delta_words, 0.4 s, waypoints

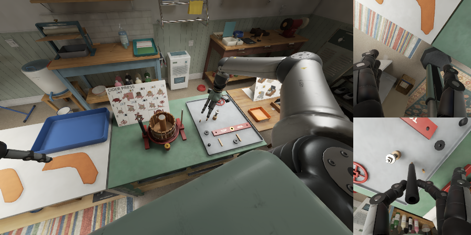R 258 615 575, 0 100 0, -63 0 -77, 14, tips 0 -17 144, 23 87 141, 0 15 146, -23 87 141. L -477 376 81, -16 98 -13, 77 21 60, 126, tips 0 76 145, 23 -74 147, 0 -74 147, -23 -74 147. Base. Head -24 52. Camera 1593, 1 79 61, 100 -1 0

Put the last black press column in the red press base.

R left 91 up 108 near 30 tipaway 0 close 14t500519492i500502499m500471485r500502498 L right 0 B500500500
